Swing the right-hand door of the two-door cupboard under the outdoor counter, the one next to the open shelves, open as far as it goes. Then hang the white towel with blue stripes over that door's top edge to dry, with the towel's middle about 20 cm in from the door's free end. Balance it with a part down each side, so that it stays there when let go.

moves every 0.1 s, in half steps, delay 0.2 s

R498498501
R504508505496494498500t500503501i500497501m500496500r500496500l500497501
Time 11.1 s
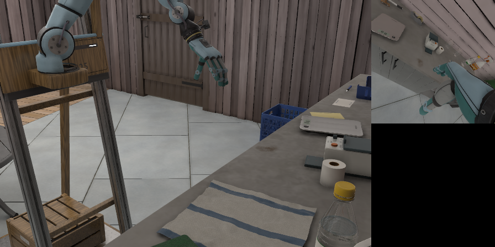C520 R522577567500600500577500437096t515488623i521606624m504606625r487607622l472604602e438462619

R513524510489486499500t500507501i500493501m500493500r500493500l500495503
R524542516482478497500t500510501i500490501m500490500r500490500l500493504
R532554523477472498500t500511500i500490500m500489500r500490500
R536562524473466496500t500510500i500490500m500489500r500490500l501494503
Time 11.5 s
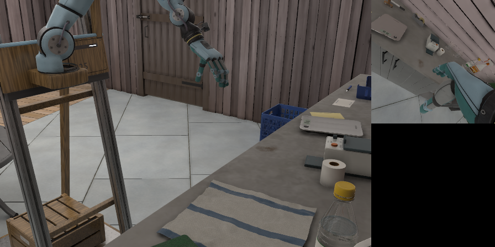C520 R525580568501600495581496442089t515495624i521598626m504599625r488599622l472600605e441464621

R539566525472464498500t500510500i500490500m500489500r500490500l501493503
R539570525471462496500t500511500i500490500m500490500r500489500l500491503
R539570527471462496500t500511500i500490500m500489500r500489500l500490502
R538570526471464496500t500505500i500498500m500499500r500494500l500492500
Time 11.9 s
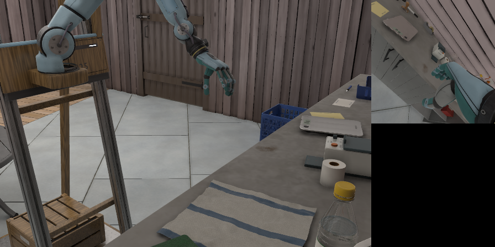C520 R532592571505598479591487462062t515508624i521585626m504585625r488586622l473590609e451474628

R538570526471464496500t501520497i500490499m500495499r500495500l500493499
R536572524472464495500t500499500i500498500m500498500r500498500l500501500
R536572524472462495500t500499500i500497500m500496500r500498500l500499500
R535572523471462496500t499494501l500498500
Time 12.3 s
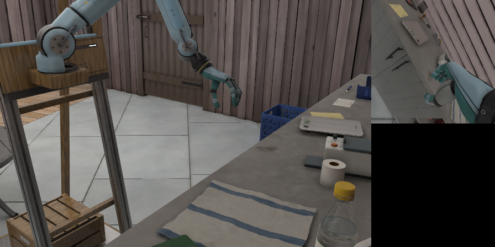C520 R539604576513592464597480486040t516523623i521576625m504579625r488578622l472581609e460488637

R535572523471462496500
R535572526471462496500e535612554
R533572524471464496500e531614550
R533574524471462496500e526616546
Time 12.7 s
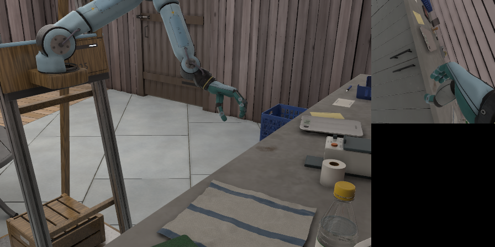C520 R546617579525585453597478512046t515516624i521577625m504577625r488578622l472579609e468505645

R534572521472464495500e524616535
R532574520472462495500
R532574523471462496500
R531574521471462496500
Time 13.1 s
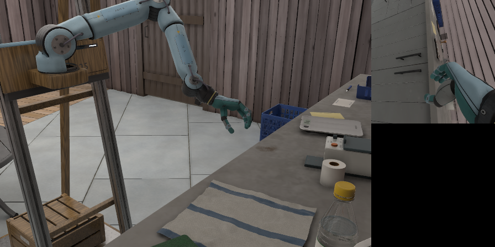C520 R553629583538575446591480537046t515516624i521577625m504577625r488578622l472579609e472526652

R531574521471462496500
R530574520472464495500
R530574520472464495500
R528570518472466495500e497612503
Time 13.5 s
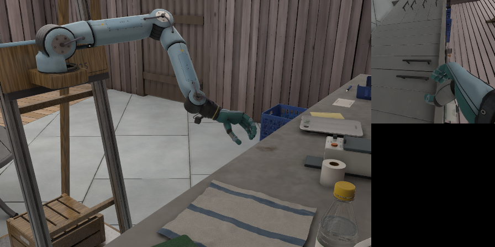C520 R559642587552564444579487559046t515516624i521577625m504577625r488578622l472579609e474545655

R527564516473468496500e494600500
R523556515477472498500e495588494
R520544512482476497500
R512532508487482498500
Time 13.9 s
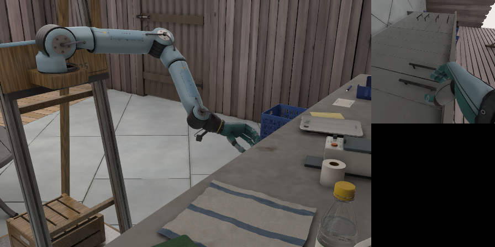C520 R565654590564554446566497575046t515516624i521577625m504577625r488578622l472579609e473563655

hold
hold
hold
hold
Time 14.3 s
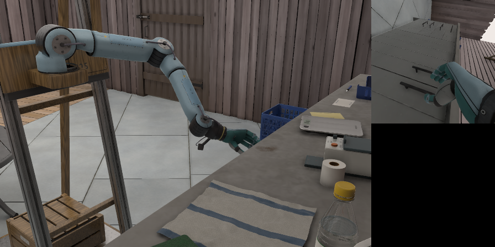C520 R567658591569550448560500580046t515516624i521577625m504577625r488578622l472579609e473569654

hold
hold
R496496498
hold
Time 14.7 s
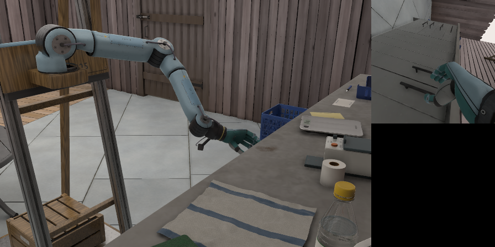C520 R567658591569550448560500580046t515516624i521577625m504577625r488578622l472579609e473569654

hold
hold
R517510486t500502500i500498500m500498500r500498500l500498500
R535522473t500505500i500495500m500495500r500495500l500495500
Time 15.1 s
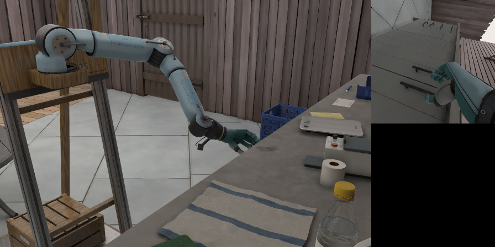C520 R567658591569550448560500580046t515516624i521577625m504577625r488578622l472579609e473569654

R550534460i500495500r500495500l500495500
R555536459t500505500i500495500m500495500r500495500l500495500
R550536460t500504500i500496500m500495500r500495500l500496500
R544530465t500504500
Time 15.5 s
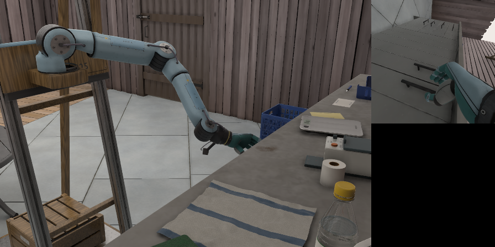C520 R574663585569550448560500580035t515521624i521571625m504572625r488572622l472574609e477574645

R535524473t501508498i500495499r500498500
R526518478t500501500i500499500
R515510487
Rt500498501
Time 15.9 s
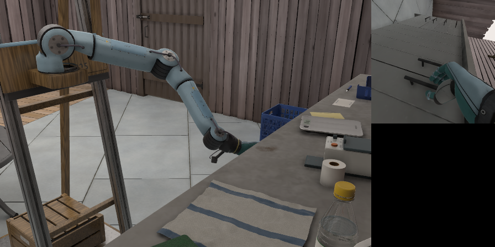C520 R581668580569550448560500580025t515528623i521566625m504568625r488569622l472571609e479579636

Ri500501500
hold
hold
Rt500503500i500496500m500497500r500496500l500496500
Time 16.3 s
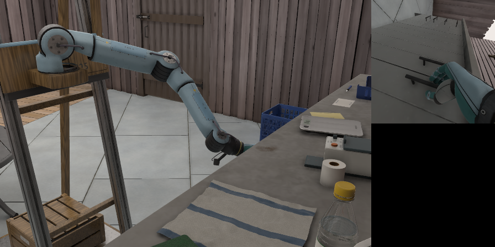C520 R582669579569550448560500580028t515526624i521568625m504568625r488569622l472571609e480580634

Rt500505500i500495500m500495500r500495500l500495500
Rt500505500i500495500r500495500l500495500
Rt500505500i500495500m500495500r500495500l500495500
R497498500t500504500i500495500m500495500r500495500l500495500
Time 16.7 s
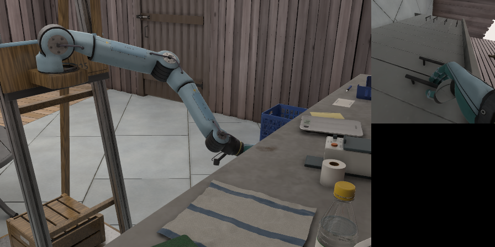C520 R582669579569550448560500580019t515530624i521564625m504564625r488564622l472567609e479580634

Rt500504500i500495500m500495500r500495500l500495500
Rt500504500i500495500m500495500r500495500l500495500
Rt499504500i500499500m500495500r500495500l500495500
Rt499505500i500500499m500495500r500494500l500495500
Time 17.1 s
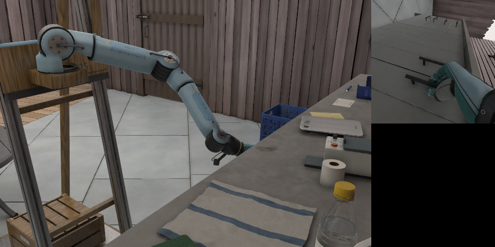C520 R582669579569550448560500580009t516535624i521559626m504558625r488558622l472560609e479580634

Rt500505500m500495500r500494500l501495500
Rt500501500i500497500m500500499l501496500
Rt502515494i499488497m500497498
Rt504528486i499481493m500494496
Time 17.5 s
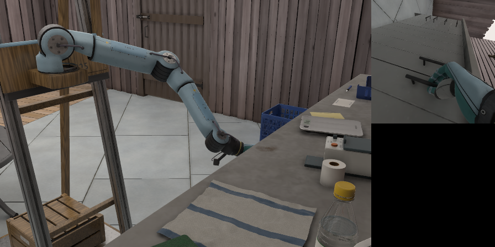C520 R582669579569550448560500580004t515538625i521560626m504553625r488551622l473554609e479580634

Rt505537479i499477489m501491495
R492496506t506538477i499474487m501491495
R482496513500496500500e493502519
R467494523500492500500t507537477i501473487m500491496l500499500
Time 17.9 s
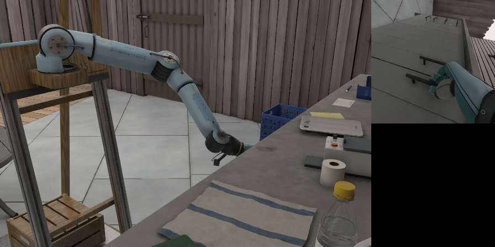C520 R582669579569550448560500580000t515543623i519558625m505551623r488550622l473553609e480580634

R452496533500486500500t507538476i500474488l500498499
R434494540500484500500
R430494541500480500500
R420496541500478500500
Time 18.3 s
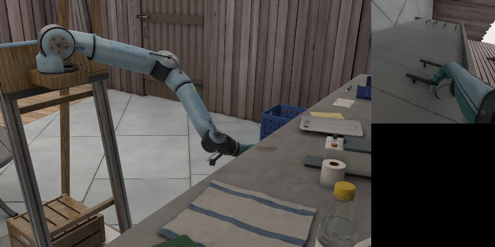C520 R576669582572550452555500583000t515543623i521558626m504549623r488550622l473552609e478580639

R407496545500474500500m501494497e476508546
R391496545500472500500e470514551
R380496544500468500500e467520548
R373496539500468500500e469524541
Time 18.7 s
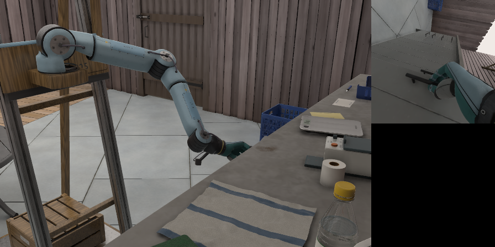C520 R561669589578550463543500590000t516543623i521558626m505549623r488550622l473552608e474581647

R369496534502466499500e470530533
R366496527502466499500e471536527
R363496521500466500500e472544516
R364496515500466500500e471550512
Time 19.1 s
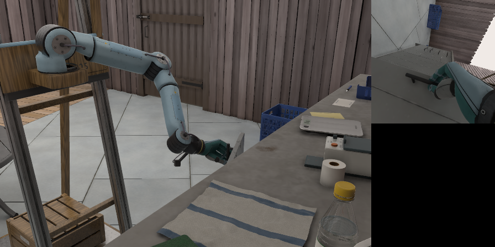C520 R539669595584550479524500597000t516543623i521558626m505549623r488550622l473552608e469586653

R363496508500466500500e469558503
R376498502500468500500e497530481
R397500495501474502500e558456433
R421498496501480502500e600396389
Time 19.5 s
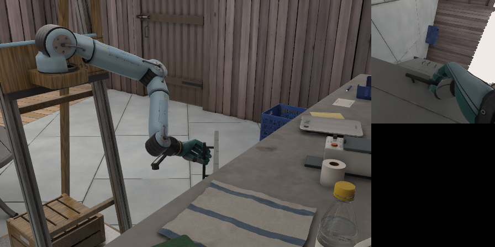C520 R516669597586550495505501600000t516543623i521558626m505549623r488550622l473552608e465594653

R433496499503482500500t504537476e600388374
R428496495502480499500e578412366
R406498488500474500500e561436352
R385496479500468500500e546456344
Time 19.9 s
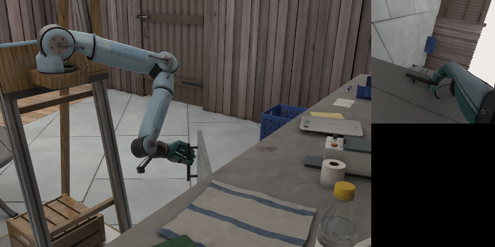C520 R504669595586550504495501600000t516543623i521558626m505549623r488550622l473552608e477581639

R373496471501466502500l501499500e530480346
R370496463503464500500e515502362
R370496458503464500500e504514374
R372496451501464502500e494514369
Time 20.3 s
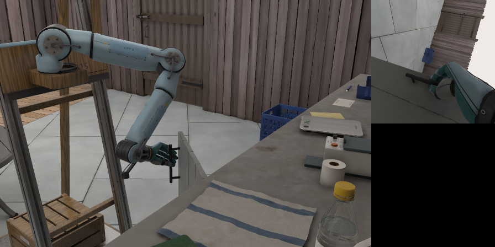C520 R482669590584550521476501597000t516543623i521558625m505549623r488550622l473551609e487573607

R376496445501466502500e489506363
R379496440501466502500e481500356
R381496433500466500500e473490350
R386496426500466500500m499495497l502499500e464482345
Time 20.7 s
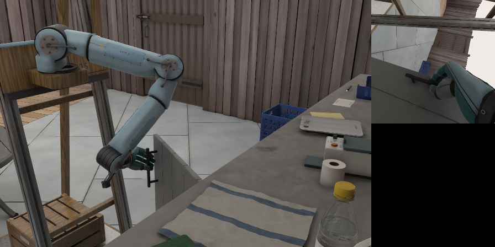C520 R464669582579550536459500591000t516543623i521557625m505549623r488550622l473551609e486575590

R389496421501466502500e454474346
R392496416501464502500e448478361
R397496412500464500500
R403496409500466500500
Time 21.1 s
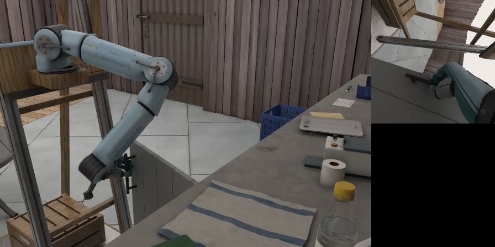C520 R443669567569550552439500579000t516543623i521557625m504548623r488550622l474552609e478572558

R412496412500468500500
R423496415501472502500e467530457
R433496423501476502500e470528465
R442494431501478502500e474524469
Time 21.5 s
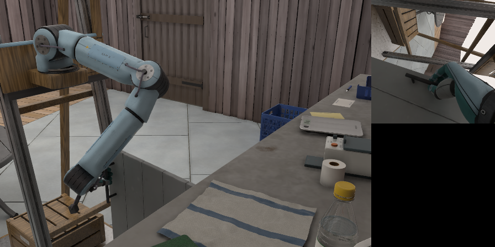C520 R428669551558550565425501566000t516543623i521557625m504548622r488550622l474551609e471575546

R451496442500482500500e477518472
R460496453500484500500
R468494462500488500500
R475494474500492500500m501497498l500499499
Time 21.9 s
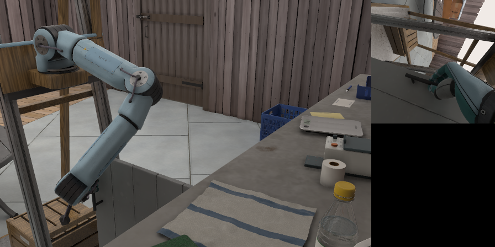C520 R421669540549550571418500557000t516542623i521557625m504547622r488550622l474551609e467578542

R481496487
hold
hold
Rt503534481i498478490m500497499l501500500
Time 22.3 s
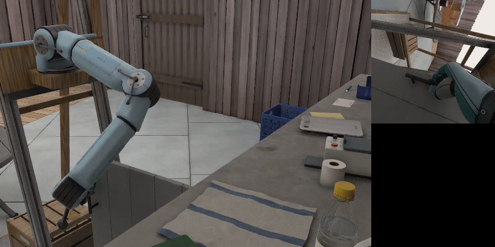C520 R419669537547550573416501554000t516542623i521557625m505548623r488550622l474551608e466579540

Rt501515494i499491497m500499500
Rt500500499i499500500m500500499l500501500
Rt500500499i499500500m500501500r500501500
Rt500501499i500501499m500501499r500502500
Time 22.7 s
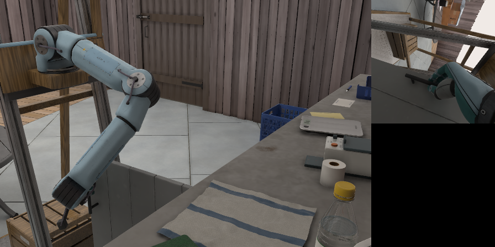C520 R419669537547550573416500554000t516540624i521558626m505548623r488550622l474551608e466579540

Rt500502499m500502499l500501500
Rt500501499i500503499m500503499r500503500l500503500
Rt500497499i500506500m500509500r500507500l500507500
Rt500492500i500509501m500514501r500511500l499513501
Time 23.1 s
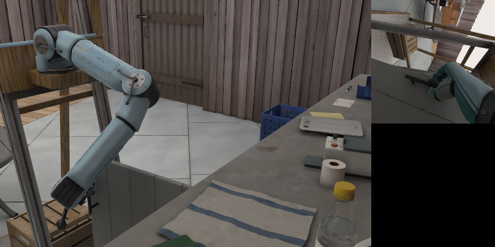C520 R418669537547550573416500554004t515536624i521559625m504551623r488553622l474553608e466579540

Rt501488500i500510500m500517500r500514500l499515501
Rt501487500i500509500m500515501l500511501
Rt500493501i500505500m500508502r500509500l500509500
Ri500501500m500502501
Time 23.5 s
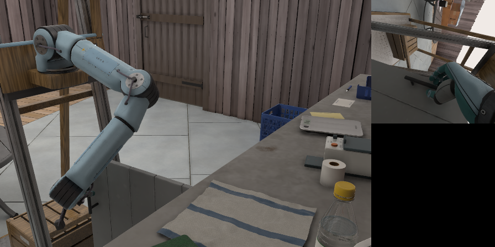C520 R417669536547550573416500554031t516525624i521571625m504569624r488567622l473569609e465579539

Rm500499501
R498496501
R491488489
R482478473500502500500
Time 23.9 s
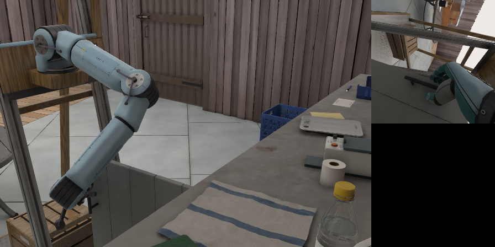C520 R417669536547550573416500554035t515522625i521572625m504571625r488572622l473574609e466579539

R474468459497510503500e475476458
R475462455494518505500e467454442
R483454455491528508500
R494450458489536509500e466430445
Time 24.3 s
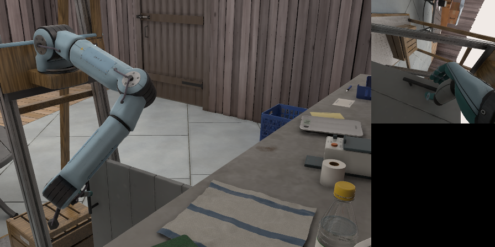C520 R414664530550552570419500558035t515522625i521572625m504571625r488572622l473574609e462575533

R507446462488542510500e469416450
R520444465488544513500e474416459
R528444468489544515500e477406467
R532444470490544513500e478406474
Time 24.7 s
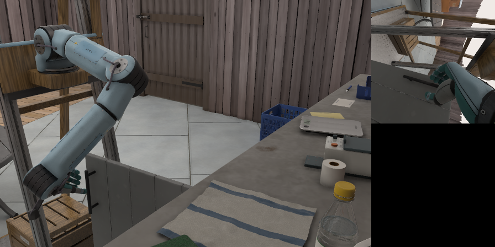C520 R415656522561559553434500575035t515522625i521572625m504571625r488572622l473574609e457561525

R534442472490544513500e484414484
R534442472492546515500
R536444472493544516500e490422498
R537446469494544515500e490416501
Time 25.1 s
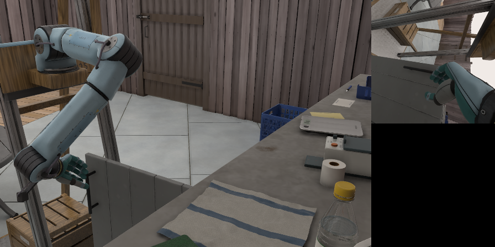C520 R421647516566568532457500590035t515522625i521572625m504571625r488572622l473574609e455546522

R537446469496544517500e491418505
R540448469496544517500e503434516
R542448470499544517500
R542450470499544517500
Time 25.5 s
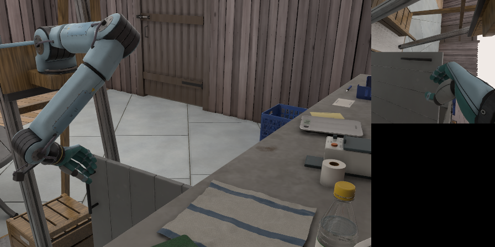C520 R428638509565575512483500598035t515522625i521572625m504571625r488572622l473574609e454533523

R544454468499544517500
R545454467500544516500
R548456467501544517500
R548456464503546516500
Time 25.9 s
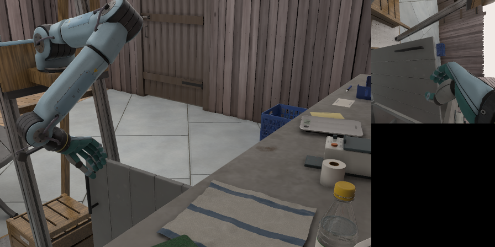C520 R435630503557582495509500600035t515522625i521572625m504571625r488572622l473574609e456523528

R551460465504546517500e515460537
R551462465506544516500e515464537
R554464465506544516500e521474540
R553464463507544515500
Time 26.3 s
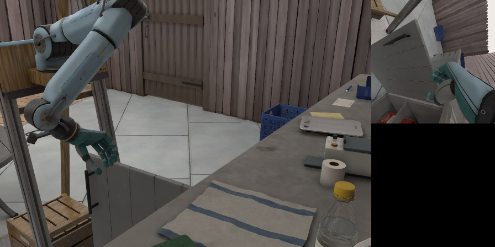C520 R444624496545588483536500593035t515522625i521572625m504571625r488572622l473574609e459516534

R556468464507544515500
R557470462509544514500
R559472461509544514500
R559474461510546512500
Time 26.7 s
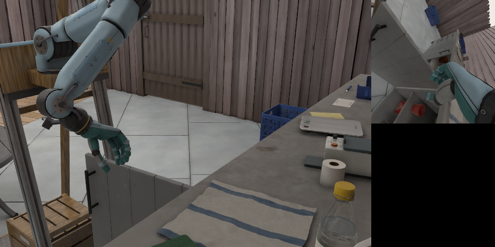C520 R453618489531592477559500581035t515522625i521572625m504571625r488572622l473574609e461512540

R559476461512546511500
R559480461513546510500
R562482461513544510500
R562484461513544510500e514506517
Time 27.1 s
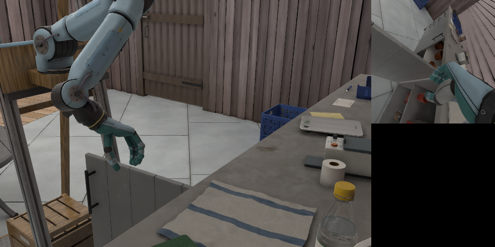C520 R463615482518596477579500561035t515522625i521572625m504571625r488572622l473574609e463509544

R562486461514544507500e514510514
R560488460514544507500
R560490460515544506500
R560492460517544504500
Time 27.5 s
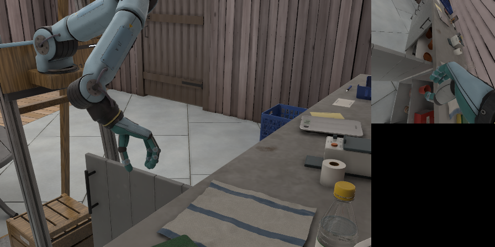C520 R473613475507598483592500538035t515522625i521572625m504571625r488572622l473574609e465511547

R562496461515546503500
R562498461515546503500
R562500461517546501500
R562500461516544500500
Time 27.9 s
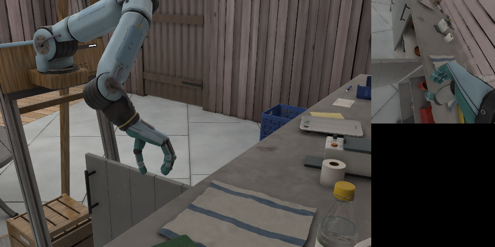C520 R484612468501600492599500512035t515522625i521572625m504571625r488572622l473574609e466513546

R562500461512546498500
R564500461506546498500
R566502463502548499500e521528516
R564502461500546500500
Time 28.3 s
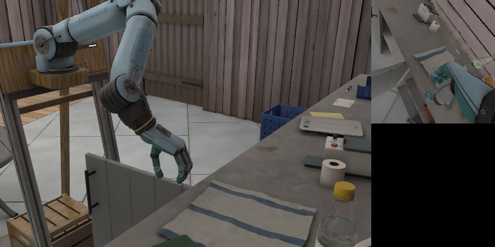C520 R495613461500600500599500485035t515522625i521572625m504571625r488572622l473574609e468517546

R561502464497544500500
R554502468497540500500
R546500474497534500500
R537500479499528498500
